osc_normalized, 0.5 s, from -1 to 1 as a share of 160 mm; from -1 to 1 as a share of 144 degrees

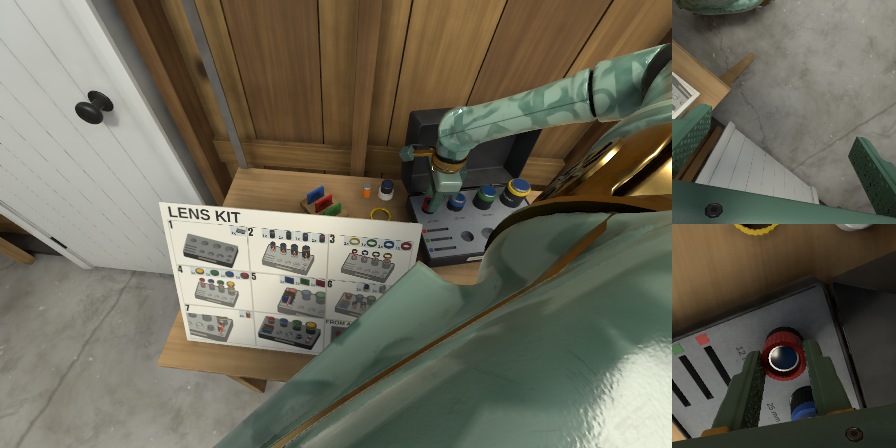R 286 -532 877, -1 0 -100, 74 -68 0, 32. L 362 268 1127, 0 1 -100, 30 95 1, 110. Base. Head -42 55. Camera 94 -48 1444, 43 -38 -82, -67 -74 0

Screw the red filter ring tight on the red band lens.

[-0.002, 0.001, 0.020, -0.001, 0.001, 0.004, 0.09, 0.000, 0.000, 0.000, 0.000, 0.000, 0.000, -1.00, 0.000, 0.000, 0.000, 0.000, 0.000]
